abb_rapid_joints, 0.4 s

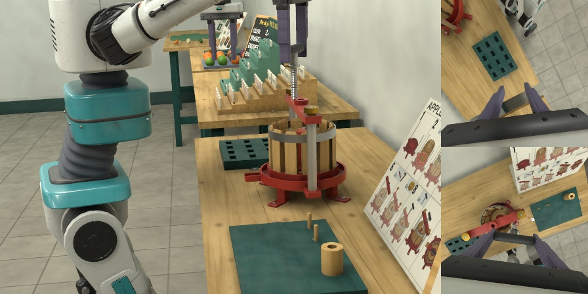R joints 119 39 -97 92 113 -101 -82, 458 -195 368, -1 0 -100, -70 -72 1, 99. L joints 104 63 -87 87 -84 105 -99, 475 400 303, 0 0 -100, -82 57 0, 55. Torso joints 379. Base. Camera -140 -1562 554, 28 93 -26, 95 -30 -5
T_ROB_R: MoveAbsJ [119.1,39.1,-96.9,92.4,113.3,-100.8,-81.7], vmax, fine, tool0;
T_ROB_R: g_MoveTo 99.4;
T_ROB_L: MoveAbsJ [103.7,62.7,-87.5,87.4,-84.1,104.9,-99.2], vmax, fine, tool0;
T_ROB_L: g_MoveTo 54.8;
Set_torso [379.1];
Set_base [0.0,0.0,0.0];

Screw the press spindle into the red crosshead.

T_ROB_R: MoveAbsJ [115.0,24.7,-94.2,76.5,111.0,-101.4,-110.0], vmax, fine, tool0;
T_ROB_R: g_MoveTo 89.5;
T_ROB_L: MoveAbsJ [103.7,62.7,-87.4,87.4,-84.0,104.8,-99.3], vmax, fine, tool0;
Set_base [0.2,0.1,0.0];
